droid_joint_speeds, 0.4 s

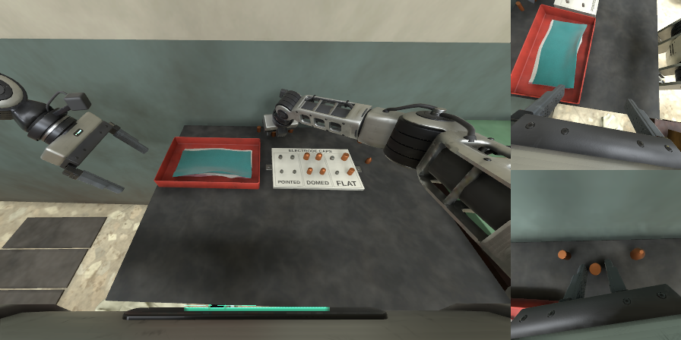R joints 74 15 -91 59 57 -53 44, 648 -75 19, 51 9 -85, 18 -98 0, 33. L joints 91 83 -96 107 122 -73 -76, 369 295 145, -3 -57 -82, -100 6 0, 109. Torso joints 393. Base. Head 0 52. Camera 115 0 458, 61 0 -79, 0 -100 0

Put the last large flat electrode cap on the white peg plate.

[0.00, 0.00, 0.00, 0.00, 0.00, 0.00, 0.00, 1.00, 0.00, 0.00, 0.00, 0.00, 0.00, 0.00, 0.00, 0.01, 0.000, 0.000, 0.000, 0.000, 0.00, 0.00]
